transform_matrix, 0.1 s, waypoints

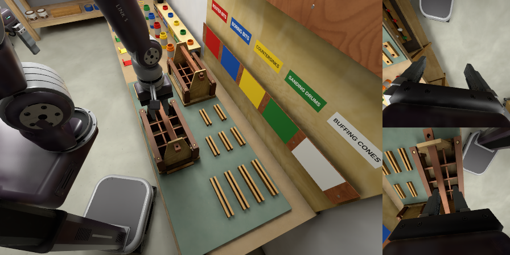R 215 -361 220, -1 -1 -100, -51 86 0, 33. L 375 173 301, 0 0 -100, 0 100 0, 94. Base. Camera -134 -513 679, 55 7 -83, 13 -99 0
right matrix: -0.862 -0.508 -0.007 0.215 -0.508 0.862 -0.008 -0.361 0.010 -0.003 -1.000 0.220; gripper: 0.033
left matrix: -1.000 0.000 0.000 0.375 0.000 1.000 0.002 0.173 0.000 0.002 -1.000 0.301; gripper: 0.094
base: 0.000 0.000 0.000

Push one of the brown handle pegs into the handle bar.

right matrix: -0.861 -0.508 0.000 0.297 -0.508 0.861 -0.002 -0.290 0.001 -0.002 -1.000 0.210; gripper: 0.035
left matrix: -1.000 0.000 0.000 0.375 0.000 1.000 0.000 0.173 0.000 0.000 -1.000 0.301
base: 0.000 0.000 0.001
